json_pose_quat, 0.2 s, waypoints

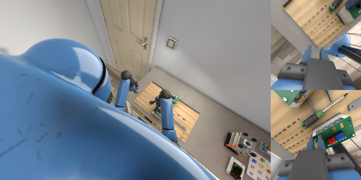R 415 65 98, 0 0 -100, -37 -93 0, 15. L 377 293 155, 20 -26 -95, -78 -62 0, 30. Base. Camera 79 43 874, 36 32 -88, 66 -75 0
{"right": {"position": [0.415, 0.065, 0.098], "rotation": [0.001, -0.982, 0.190, 0.001], "gripper": 0.015}, "left": {"position": [0.377, 0.293, 0.155], "rotation": [0.073, 0.888, -0.430, 0.148], "gripper": 0.030}, "base": [0.000, 0.000, 0.000]}

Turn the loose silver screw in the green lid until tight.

{"right": {"rotation": [0.001, -0.998, -0.066, 0.001]}}
